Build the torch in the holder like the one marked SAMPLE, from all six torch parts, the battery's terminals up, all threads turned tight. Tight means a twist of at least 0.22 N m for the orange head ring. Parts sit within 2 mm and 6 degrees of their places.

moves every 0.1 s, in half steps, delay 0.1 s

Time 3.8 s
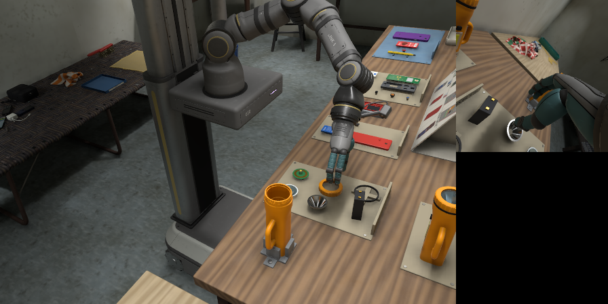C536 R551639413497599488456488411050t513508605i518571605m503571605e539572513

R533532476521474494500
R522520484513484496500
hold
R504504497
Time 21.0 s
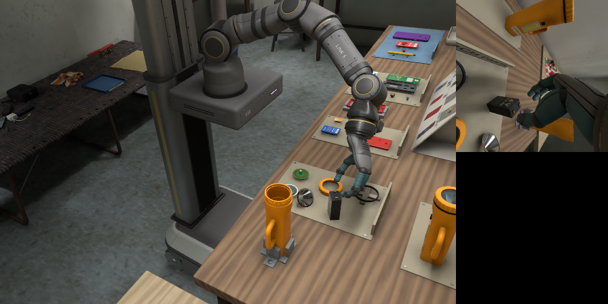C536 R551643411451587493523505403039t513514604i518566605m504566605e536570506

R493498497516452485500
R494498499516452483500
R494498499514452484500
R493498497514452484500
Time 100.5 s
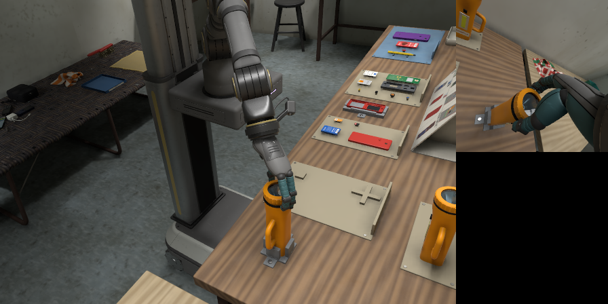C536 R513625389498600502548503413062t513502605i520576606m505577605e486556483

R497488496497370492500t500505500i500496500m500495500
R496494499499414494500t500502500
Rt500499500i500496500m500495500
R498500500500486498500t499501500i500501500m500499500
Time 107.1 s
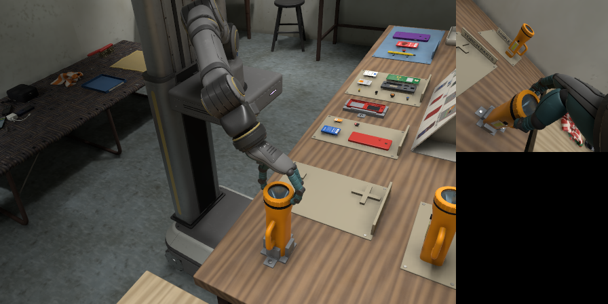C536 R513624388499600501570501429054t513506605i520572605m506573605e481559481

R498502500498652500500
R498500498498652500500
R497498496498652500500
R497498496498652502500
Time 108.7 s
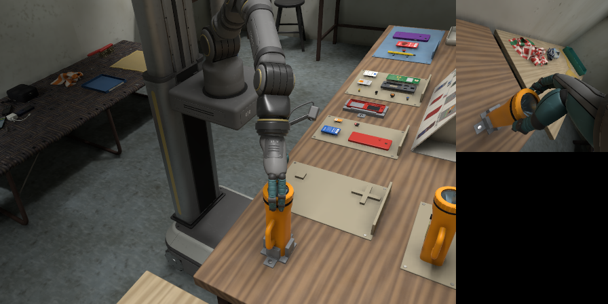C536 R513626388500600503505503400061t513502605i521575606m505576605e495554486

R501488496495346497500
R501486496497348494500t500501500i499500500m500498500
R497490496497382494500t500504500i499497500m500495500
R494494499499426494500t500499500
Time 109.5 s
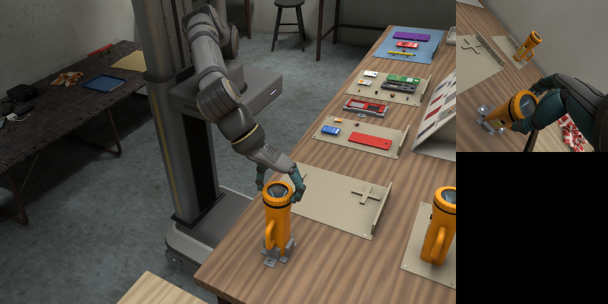C536 R513624388500600500589500455058t513501605i520572606m505572605e477570474

Rt500518499i500494500m500492499
Rm500492499
Rt500517499i499492499m500490498
R502500500500518500500i499491499m500489498
R502500500500560500500
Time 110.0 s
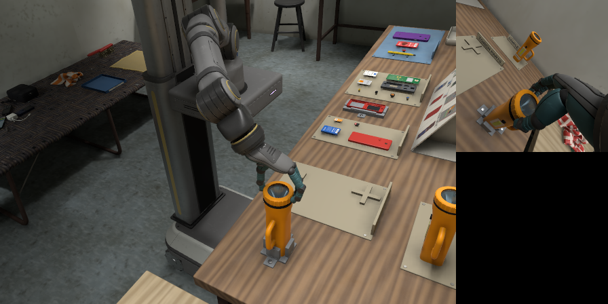C536 R513624388500600500589500454054t513505605i520571605m505571605e477569474

R502502502500604502500i500492500
R501504504500636502500
R498504502500648502500
R496502501498652500500
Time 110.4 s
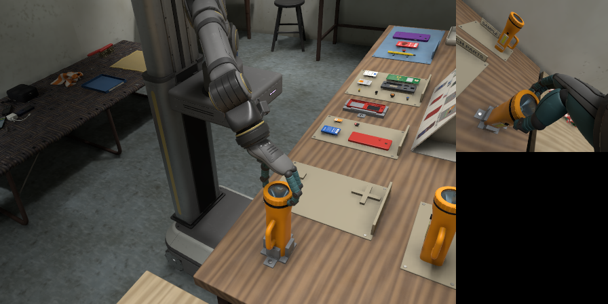C536 R513624388499600501554502416053t512505605i520570605m506571605e486556484

R496502499498654500500
R498500498498654500500t502517499m500491499
R500498498496654503500
R502498498497648505500
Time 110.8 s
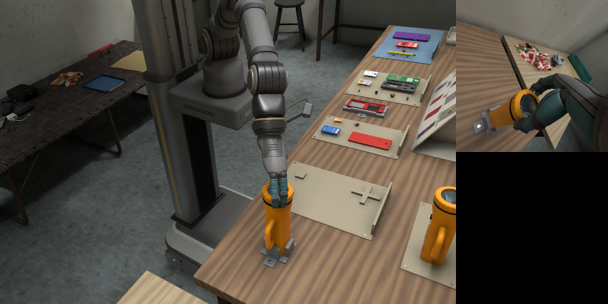C536 R512624388502600502474502403053t513505605i521571606m506571605e508558488

R502498500499636504500t501512500i499495500m499493500
R504500501499596504500t500504500i500499500m500498500
R504500501501546504500t500499500i500501500m500500499
R502500502500476502500t500499500i500501500m500501499
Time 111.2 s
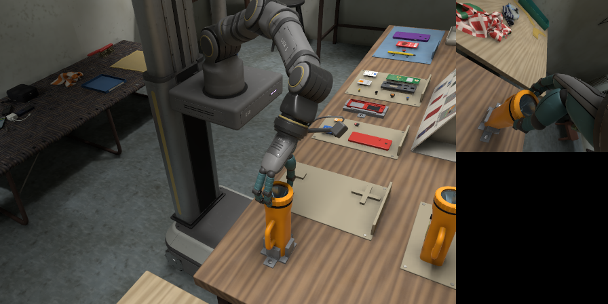C536 R512624388501600500419501442055t513504605i520571606m506572605e515573482

R500500502500420502500t500498500i500502500m500502500
R500500502500378500500t500498500i500503500m500503500
R503502504500358500500t500498500
R501502504500350500500
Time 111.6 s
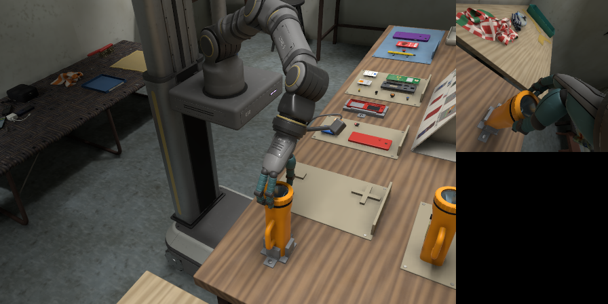C536 R512624388500600501447501415060t513501604i521574606m506574605e511560488

R502500502500346500500t500501500i500502500m500502500
R502496500498346498500
R504490497497346496500
R501486496497346494500
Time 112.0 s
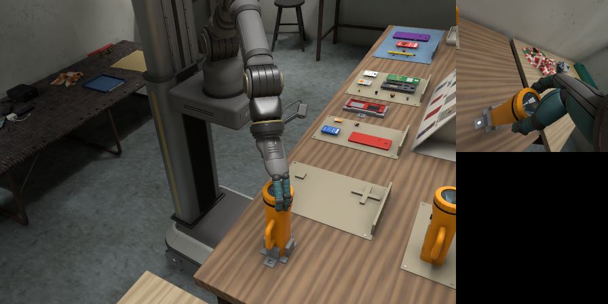C536 R513626389498600503527503404062t513501604i521576606m506576605e488555484

R501486496497350494500t500502500i499499500m500497501
R495490497497386494500t500505500i499496500m500495501
R494494499497432494500t500501500m500495500
R494498501t500499500i500496500m500496500
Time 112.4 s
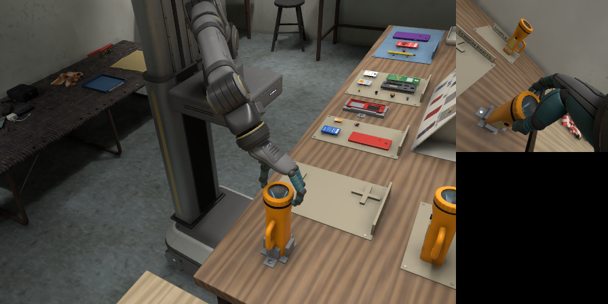C536 R513624388499600500585501448057t513503604i520574606m506573606e478568475

R500500500500498498500t500503500i500501500m500499500
R502500500502542500500t500512500i500498500m500497500
R502500500502588500500t500518499i500495500m500494499
R500502502502626502500t500518499i500493500m500492499
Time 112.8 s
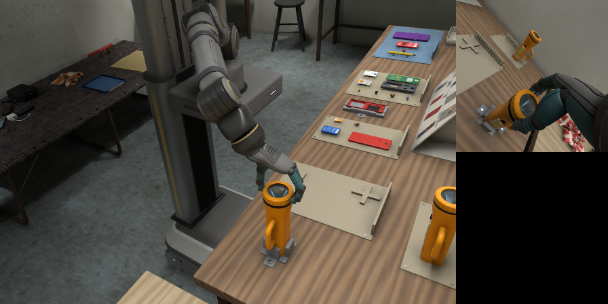C536 R513624388500600500584500445055t513505604i520573606m506572606e478564477

R498502502500644500500t501518498i499492499m499490498
R496502501498652500500i499491499
R496502499498652500500t502518499
R498498498498654500500i499493500m500491499
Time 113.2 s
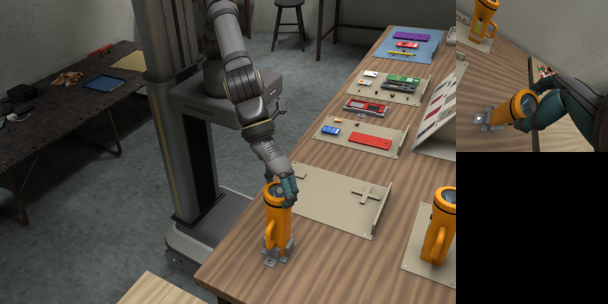C536 R513625388500600502523502403053t512506604i520571605m505572605e495554487

R499496496498654502500
R499496496497650505500
R502496498497644507500t501516499m500492499
R504498501497612505500t501507500i500497500m500496500
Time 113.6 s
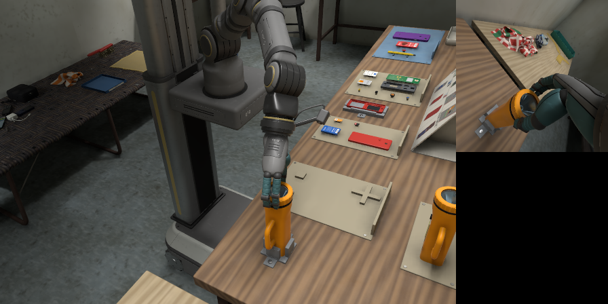C536 R512624388502600501444502417053t513506605i520572605m505572605e514565486

R505498503499570504500t500499500i500501500m500500499
R502498502500502502500t500499500m500501500
R500500502500440502500t500499500i500502500m500502500
R500500502500392500500t500499500i500502500m500502500
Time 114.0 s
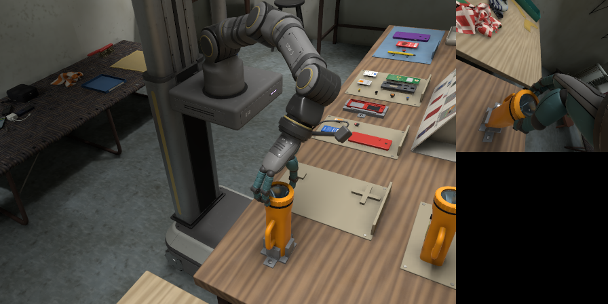C536 R512624388501600500420500440057t512503604i520573605m505573605e515570483

R503502504500364500500t500497500i500503500m500503500
R503502504500352500500
R502502502500348500500
R502498500498348500500t500501500i500501500
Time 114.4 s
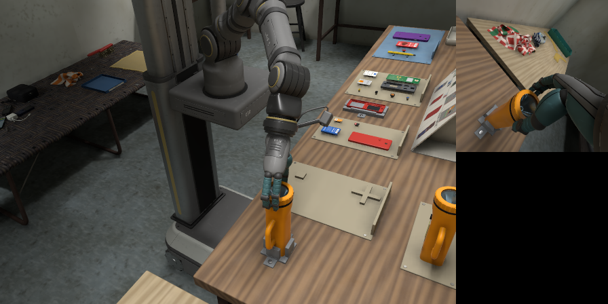C536 R512625388500600502478502402062t513501604i520576605m505576605e503555488

R502492498498346498500t500501500
R502488498497346496500
R501486496497346494500
R497488496497370492500t500505500i500495500m500495500
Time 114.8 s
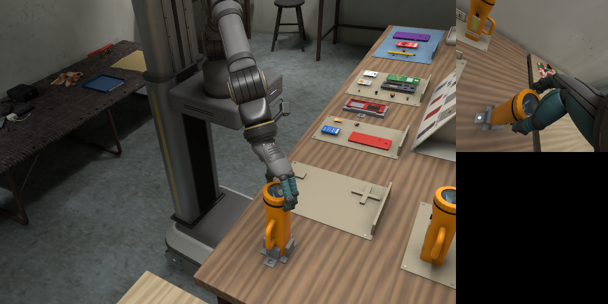C536 R513625388498600502557503418062t513501604i520576605m505576605e482560480

R495492497497414494500t500502500
R494498499499456496500t500499500m500495500
Rt500504500i500499500m500499500
Rt500512500i500497500m500497500
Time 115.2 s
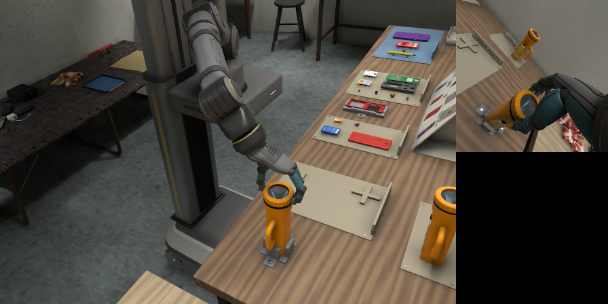C536 R513624388499600500589500454057t513502604i520572605m505572605e478570474

Rt500518499i499494500m500494499
Rt500517499i499493500m500492499
Rt501517499i499490500m500490499
R502500500500508500500
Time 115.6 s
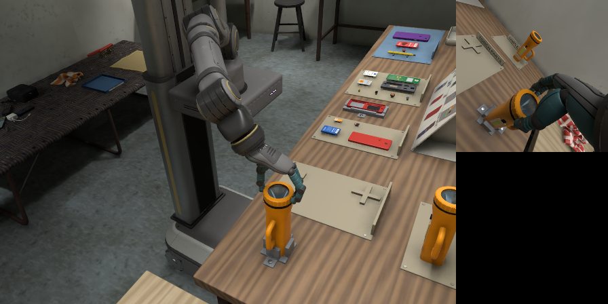C536 R513624388500600500589500454054t513506604i520572605m505572605e478570474

R502500502500546500500m500490498
R502502502500592500500
R501502504500630500500
R498504502500648500500
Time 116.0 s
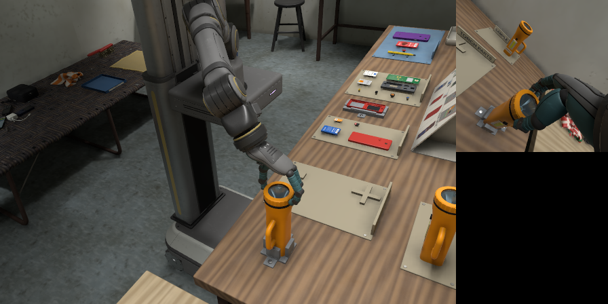C536 R513625388499600501566501425053t513505605i520571606m505571605e480560480

R498504500500652500500
R498502498500652500500
R498500498498652500500
R500498498498654502500
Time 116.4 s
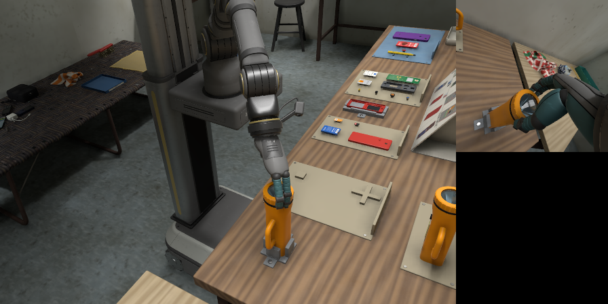C536 R512625388502600502490502400053t513505605i520571606m505571605e501555488

R502498498499650504500
R502498498499644506500t500516499i499493499m500493499
R504498501499610506500t500507500i500497500m500497500
R505500503499564504500t500499500i500501500m500501500
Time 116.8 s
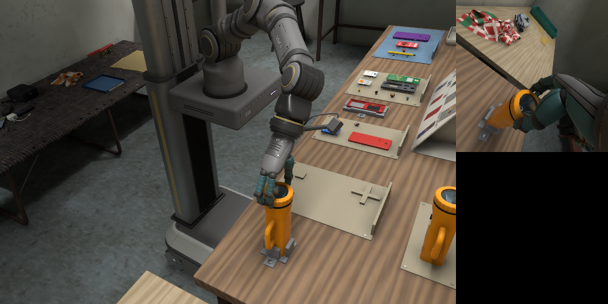C536 R512624388501600500423501436054t513505605i520571605m505571605e515570483

R503500504500496502500i500501500
R500500502500434500500t501498500i500502500m500501500
R500500502500388500500t501498500i500502500m500502500e466392550
R503502504500362500500i500503500m500502500
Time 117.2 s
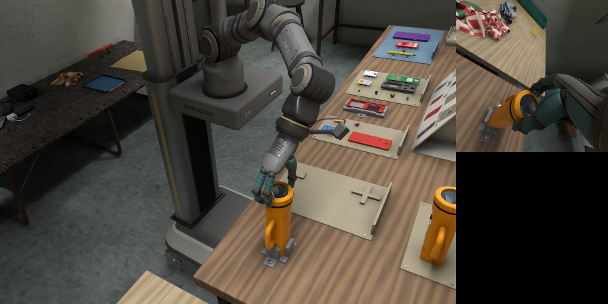C536 R512625388501600500435501424059t513502604i520573606m505573605e514566486

R503502504500352500500t500498500i500502500
R505502503500348500500t500499500
R504496499498346500500t500501500i500501500m500502500
R504492497496346499500
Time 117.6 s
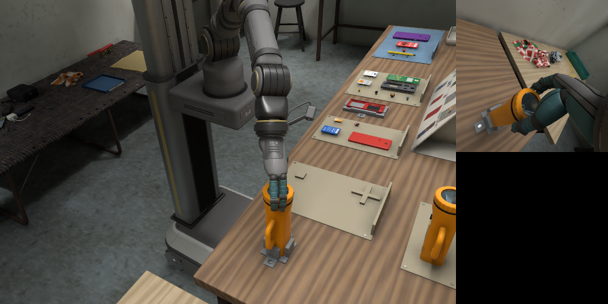C536 R513626389499600503510503401062t513500604i520575606m505575605e496554487

R501488496495346497500
R501486496497346494500t499501500m500499501
R497490496497374492500t499506500i500496500m500495501
R493494497499418494500t499501500m500495500
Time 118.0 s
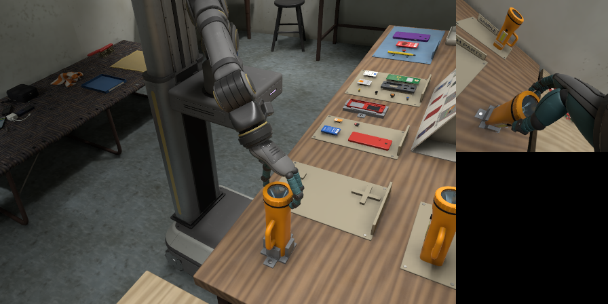C536 R514625388498600500580502440060t513502604i520575606m505574606e478564477

Rm500496500
R496498501500486498500t500504500i499500500m500499499
Rt500512500i499498500m500497499
Rt500518499i499495500m500494499
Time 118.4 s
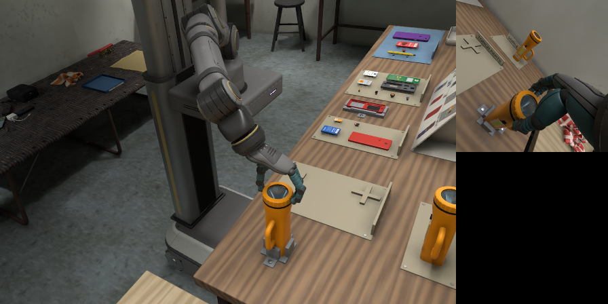C536 R513625388500600500589500454055t513504604i520572606m505573605e477569474

Rt500518499i500493500m500492499
Ri500491500m500490499
R502500500502510500500t500521498i499489499m500487498
R502500502502550500500t501527496i499486499m500485497
R502502502502596502500t501528495m500485497
